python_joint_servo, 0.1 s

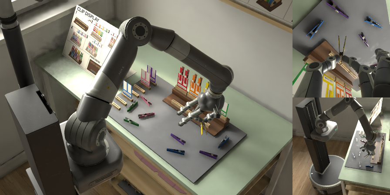R joints -31 52 -50 97 31 75 146, 610 0 98, -8 16 -98, -88 45 14, 3, tips 0 -15 175, 30 106 171, 0 11 176, -30 106 171. Torso joints 731. Base. Camera -231 -852 1361, 38 61 -69, 84 -54 0
arm.servo_j([-0.539, 0.899, -0.869, 1.701, 0.545, 1.312, 2.550])
arm.gripper.move(0.003)
arm.move_thumb(0.000, -0.015, 0.175)
arm.move_index(0.030, 0.106, 0.171)
arm.move_middle(0.000, 0.011, 0.176)
arm.move_ring(-0.030, 0.106, 0.171)
torso.move(0.731)
base.move(0.000, 0.000, 0.000)

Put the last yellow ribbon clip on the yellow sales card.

arm.servo_j([-0.388, 0.854, -0.770, 1.639, 0.541, 1.453, 2.388])
arm.gripper.move(0.000)
arm.move_thumb(0.000, 0.003, 0.167)
arm.move_index(0.030, 0.099, 0.175)
arm.move_middle(0.000, -0.016, 0.162)
arm.move_ring(-0.030, 0.099, 0.175)
